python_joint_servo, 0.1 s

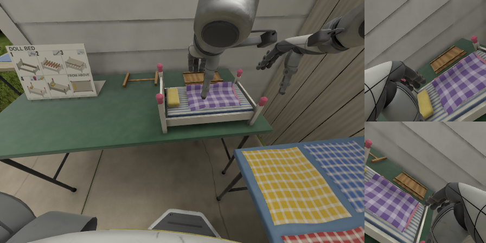R joints 135 88 -118 119 -89 48 -133, 544 -236 304, 13 5 -99, 97 21 14, 104, tips 9 -10 133, 25 112 135, 7 112 135, -12 113 131. L joints 148 38 -113 111 -84 65 -72, 500 -17 304, 14 1 -99, -97 -21 -14, 104, tips 9 10 133, 25 -113 135, 6 -112 135, -11 -113 131. Torso joints 582. Base. Head 6 48. Camera 132 6 519, 66 7 -74, 11 -99 0
right.servo_j([2.358, 1.534, -2.063, 2.074, -1.561, 0.835, -2.324])
right.gripper.move(0.104)
right.move_thumb(0.009, -0.010, 0.133)
right.move_index(0.025, 0.112, 0.135)
right.move_middle(0.007, 0.112, 0.135)
right.move_ring(-0.012, 0.113, 0.131)
left.servo_j([2.576, 0.671, -1.969, 1.940, -1.470, 1.129, -1.263])
left.gripper.move(0.104)
left.move_thumb(0.009, 0.010, 0.133)
left.move_index(0.025, -0.113, 0.135)
left.move_middle(0.006, -0.112, 0.135)
left.move_ring(-0.011, -0.113, 0.131)
torso.move(0.582)
base.move(0.000, 0.000, 0.000)
head.move(0.105, 0.837)

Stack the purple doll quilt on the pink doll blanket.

finish()
